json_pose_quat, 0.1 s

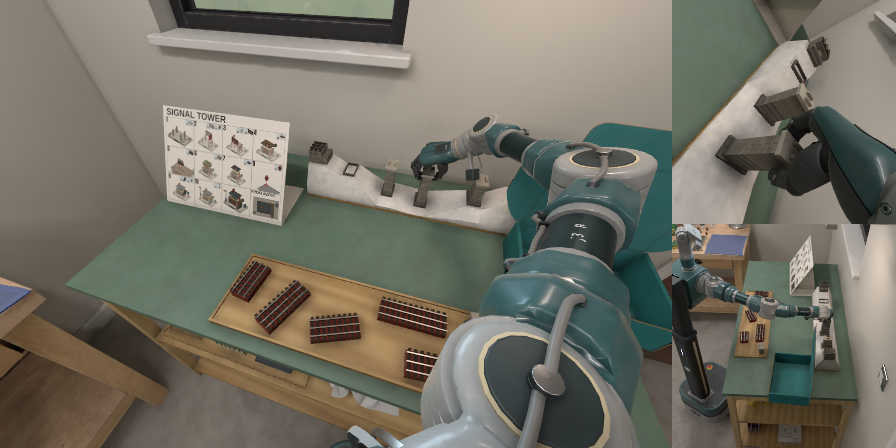R 434 -726 110, 21 -31 -93, 86 50 2, 29, tips 15 22 125, 24 66 126, 7 67 125, -10 43 56, -22 42 51. Base. Head -42 46. Camera 112 -61 609, 52 -46 -72, -67 -74 0
{"arm": {"position": [0.434, -0.726, 0.110], "rotation": [0.172, 0.492, 0.849, -0.085], "gripper": 0.029, "thumb": [0.015, 0.022, 0.125], "index": [0.024, 0.066, 0.126], "middle": [0.007, 0.067, 0.125], "ring": [-0.010, 0.043, 0.056], "little": [-0.022, 0.042, 0.051]}, "base": [0.000, 0.000, 0.000], "head": [-0.733, 0.801]}

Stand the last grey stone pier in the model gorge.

{"arm": {"position": [0.434, -0.725, 0.110], "gripper": 0.050, "thumb": [0.015, 0.013, 0.125], "index": [0.024, 0.079, 0.126], "middle": [0.007, 0.080, 0.125], "ring": [-0.010, 0.040, 0.060], "little": [-0.021, 0.040, 0.056]}}
